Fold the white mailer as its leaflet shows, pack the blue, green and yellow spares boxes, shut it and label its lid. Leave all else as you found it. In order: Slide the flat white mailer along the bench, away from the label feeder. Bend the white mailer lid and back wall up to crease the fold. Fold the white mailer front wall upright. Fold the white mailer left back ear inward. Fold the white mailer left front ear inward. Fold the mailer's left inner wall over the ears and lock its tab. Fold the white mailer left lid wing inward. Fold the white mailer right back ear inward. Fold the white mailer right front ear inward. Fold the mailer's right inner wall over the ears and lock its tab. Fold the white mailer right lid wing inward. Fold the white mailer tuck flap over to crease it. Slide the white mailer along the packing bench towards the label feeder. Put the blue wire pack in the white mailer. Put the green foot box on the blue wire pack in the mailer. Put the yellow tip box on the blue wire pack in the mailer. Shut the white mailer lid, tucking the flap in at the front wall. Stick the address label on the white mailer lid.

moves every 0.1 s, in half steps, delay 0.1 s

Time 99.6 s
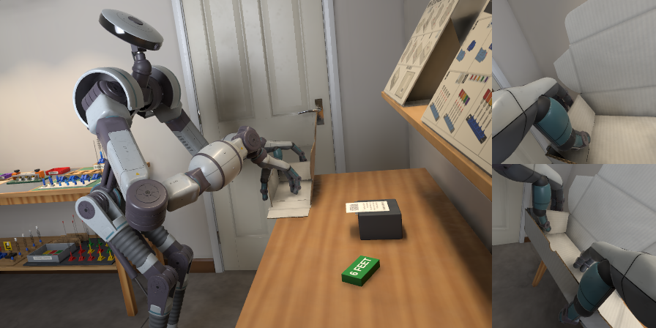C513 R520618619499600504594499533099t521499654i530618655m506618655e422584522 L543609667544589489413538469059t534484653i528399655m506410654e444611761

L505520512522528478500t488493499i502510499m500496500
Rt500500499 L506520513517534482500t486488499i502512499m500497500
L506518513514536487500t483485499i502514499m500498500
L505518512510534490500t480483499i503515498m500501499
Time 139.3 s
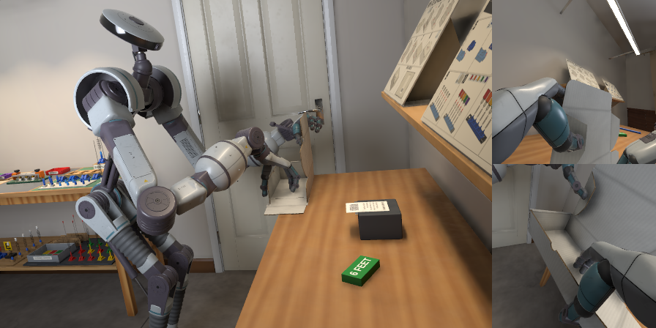C513 R520618627493600506593504536096t521498653i530618654m506611654e425593532 L558574662494538408431565531064t518484653i530400655m506398655e444620735

Rm500490502 L518516568496500539500i500499500e501488542
Rm500491502 L528516572494502538500t502502500i500498500
Rm500492502 L535512571497504533500t502501500
Rm499493502 L531512555497506526500
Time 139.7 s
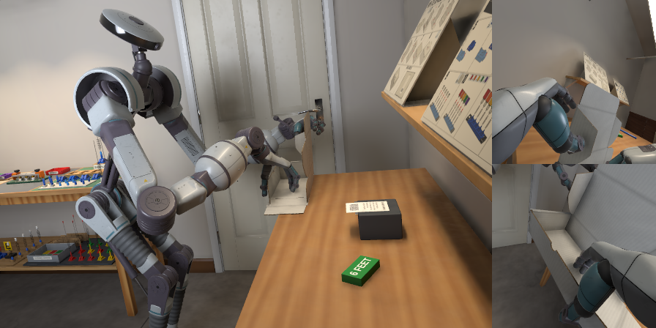C513 R520618627493600506593504536096t521498653i530618654m506612654e425593532 L562577676484532407416546530068t520486653i530398654m506398655e446617744

Rm499495503 L520506530
Rm499496503 Lt501500500
Rm500497503
Rm500498503
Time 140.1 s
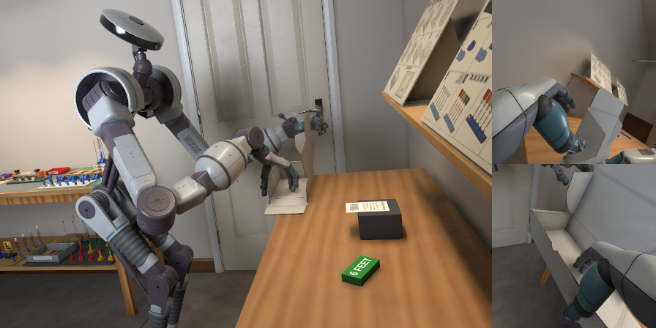C513 R520617627493600506593504536096t521498653i530618654m506613655e425593532 L564577680481530407415542531068t521486653i530398654m506398655e449615746

Rm500499502
Rm499500502
Rm499501502 L504504500
Rm499502502 L505506499
Rm499502503
Rm500503503
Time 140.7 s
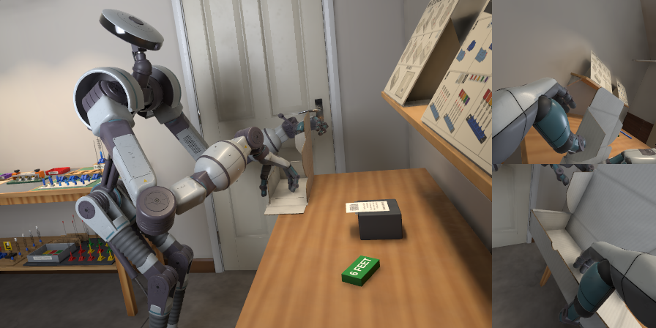C513 R519618627493600506593505535097t521498653i530618654m506614654e425593532 L564577680481530407415542531068t521486653i530398654m506398655e449615746

Rm500504503
L503504499
Rm499505503 L500504500t500501500i500499500m500499500
Rm499506503 L476504509t500504500i500496500m500496500
Rm499507503 L441502521t500508500i500492500m500492500
L410504531507502500500t500510500i500490500m500490500
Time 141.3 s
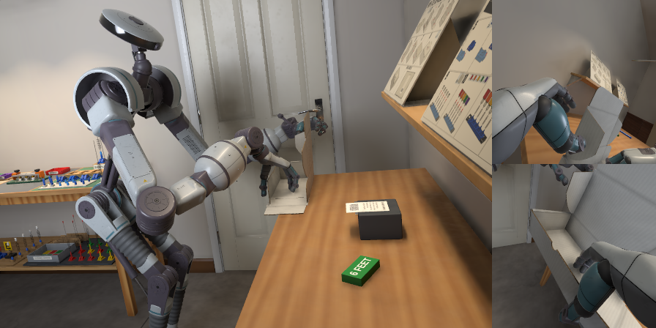C513 R519618627493600506593505535097t521498653i530618654m506614654e424593532 L560577681481530407415542531073t521488653i530395654m506395655e443617748

Rm499508502 L395504529514504499500t500511500i500489500m500489500
Rm499509502 L412506521524506495500t500508500i500492500m500492500
L439508509531508495500
Rm500509502 L462508501538510494500
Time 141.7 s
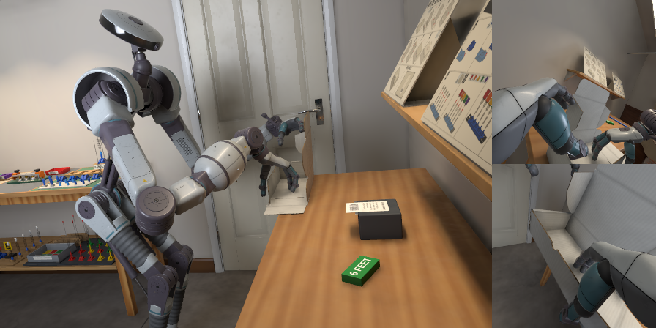C513 R519618627493600506593505535098t521498653i530618654m505616654e424593532 L541578687481542411416540537097t521501653i530383655m506383655e430616760

Rm500509502 L469510498541510494500e509466561
Rm500510502 L470512496539510493500
L468510495539508493500
Rm499511502 L470510492539508493500
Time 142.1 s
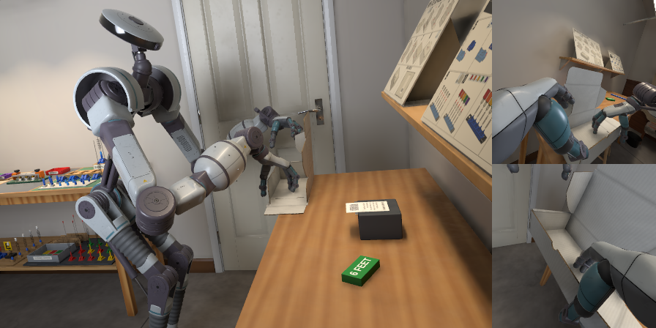C513 R519618627493600505593505535098t521498653i530618654m506616654e424593532 L533581687478565427421532552099t521502653i530382655m506383655e432609772

L471510490539508493500
Rm499512502 L474512485538508494500
L475512483538508494500
L477512480539508493500
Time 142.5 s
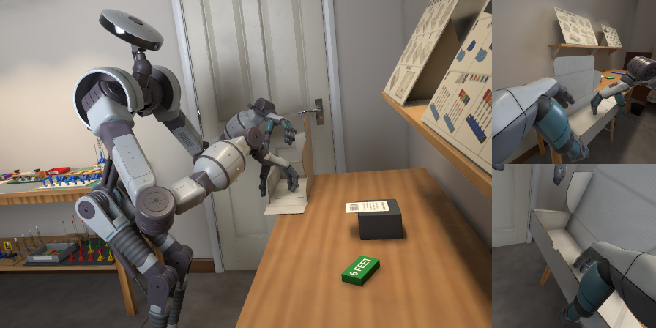C513 R519618627493600505594505535098t521498653i530618654m506616654e424593532 L526583686479583449425520563099t521502653i530382655m506383655e437601781

Rm500513502 L478512478539508493500e545464519
L480514475539508493500e552468509
Rm500514502 L483514474538508494500e556470503
L484516472539508493500e560470496
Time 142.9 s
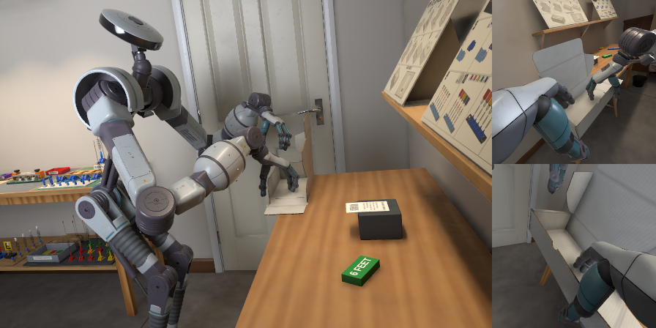C513 R519618626493600505594505535098t521498653i530618654m506616654e424593532 L521586682482595475430505571099t521502653i530382655m506383655e446594784

L486516469538508494500e563476483
Rm499514501 L505522459531506495500e564490465
Rm499515501 L528528447520504498500
L546544441510502499500
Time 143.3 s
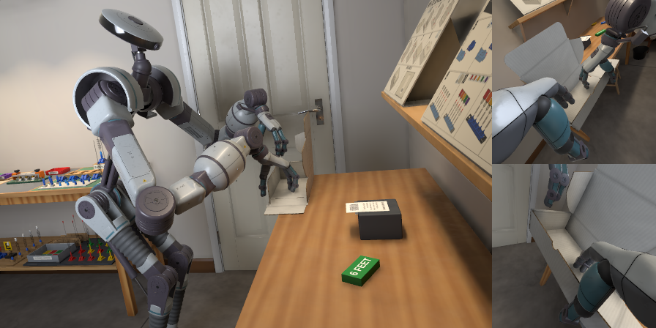C513 R519617626493600505594505535098t521498653i530618654m506617654e424593532 L519590676486599499433491573099t521502653i530382655m506383655e459591778

L552558442
L540582459
Rm499515501 L523600481
Rm499516501 L509598496
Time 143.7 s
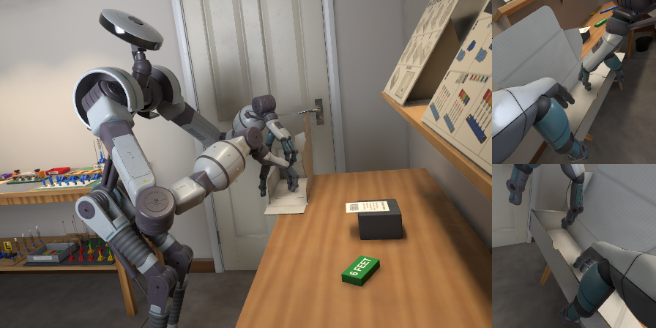C513 R519617626493600505594505535098t521498653i530618654m506617654e424593532 L527600667486599502433489574099t521501653i530382655m506383655e463595770

L506580501
L507560500498500499500
Rm500516501 L507552500
L504536500
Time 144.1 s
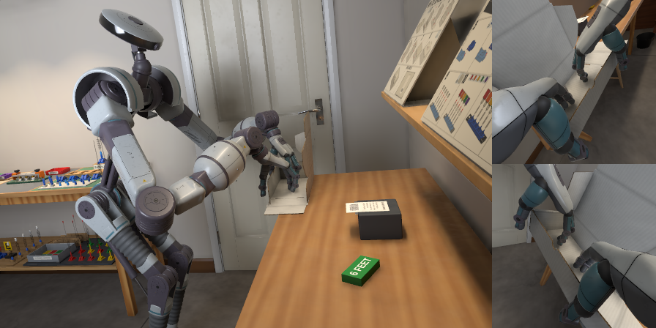C513 R518617627493600505594505535099t521498653i530618654m506617654e424593532 L528616666486599501433490574098t521501653i530382655m506384654e455599771

Rm500516501 Lm500497501
hold
Lm500496502
Lm499495503
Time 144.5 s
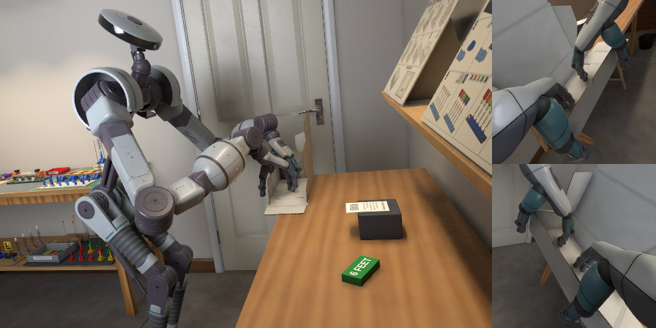C513 R518617626493600505594505535099t521498653i530618654m506618654e424593532 L528617666490599499433494574098t521502653i530382655m506385652e453600772

R502522501t500497500i500502500m500518500
R496492502t500494500i500506500m500523500 Lm499494503
R493456505t500491499i500507500m500527498 Lm499493503
R495416504t500491498m500515497 Lm499492503
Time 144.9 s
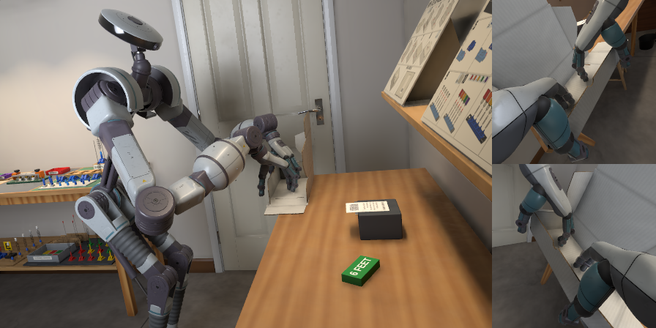C513 R517616627490599505593508535115t521494653i530623655m506636655e426592532 L528617666490600499433494574097t521502653i530382655m506386653e453600772

R495398493t500494499i500505499m500494500e544458488 Lm499490503
R493414468i500504499m500487501e520456470 Lm498489503
R489444438m500488501 Lm498488503
R485474406 Lm498488502
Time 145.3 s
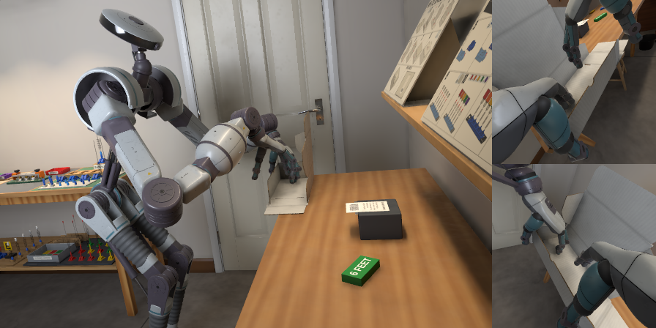C513 R515598623487599505593510535119t521486652i530629654m506634654e430584527 L528617666491600499433495574097t521502653i530382655m507386654e453600772

R484490389 Lm498487502
R482496383 Lm498486502
R486498385502504504500 Lm498485502
R491496388506510506500 L503528502
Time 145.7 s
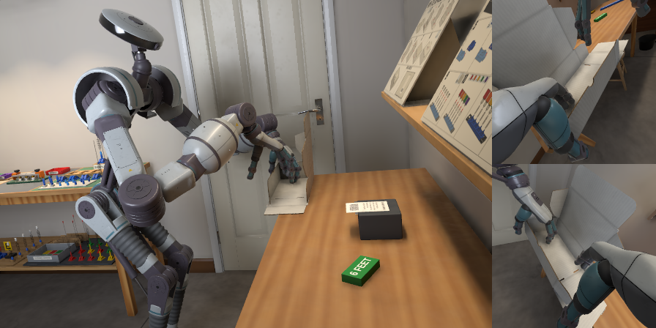C513 R510594601487599505593511535119t521486652i530630653m506631654e415576513 L528616666491600499433495574097t521502653i530382655m506386655e453600772

R502496404510516510500 Lm498484501
R517496438514524515500 Lm498483501
R528498472517528519500
R531500490517530519500 Lm498482500
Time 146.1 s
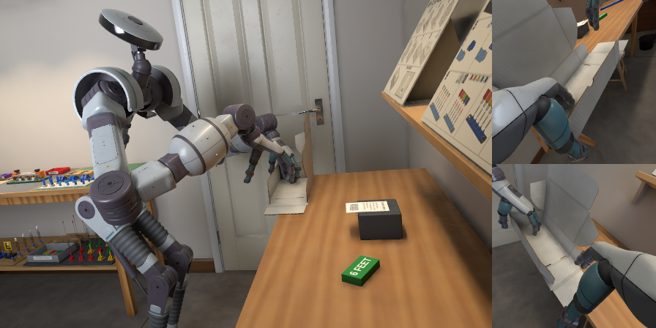C513 R510593586482597514596514526119t521486652i530630653m506631654e407572508 L528616666491600499433495574097t521502653i530382655m506386655e453600772

R533500496517530519500 Lm498481500
R531500495519532518500 Lm497480500
R532498493519532518500 Lm497480500
R531500495519530518500 Lm497479500
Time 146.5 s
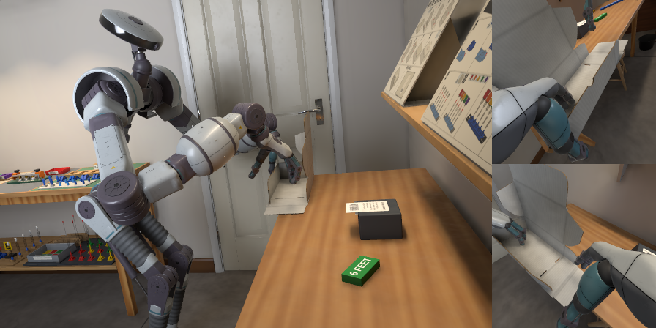C513 R516591585473591533596526505119t521486652i530630653m506631654e412575511 L528616666491600499433495574097t521502653i530382655m506385655e453600772

R531500495517530519500
R529500494517530519500 Lm498478499
R529500494518532517500
R529502494519532518500e511506509 Lm498478499
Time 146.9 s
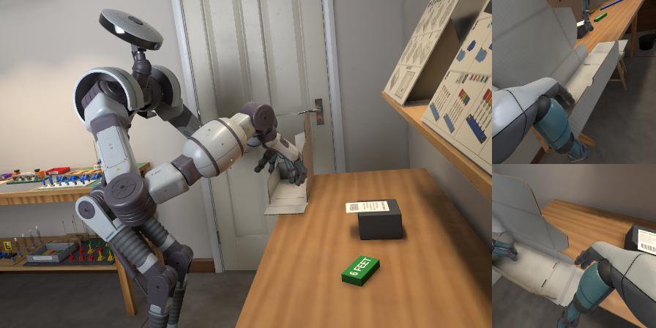C513 R521590585471582550591539489119t521486652i530630653m506631654e416577514 L528617666491600499433495574099t521502653i530382655m506383654e453600772

R529502494519530518500 Lm498480500
R529500494518530517500
R528500495518530517500
R528500495519532518500
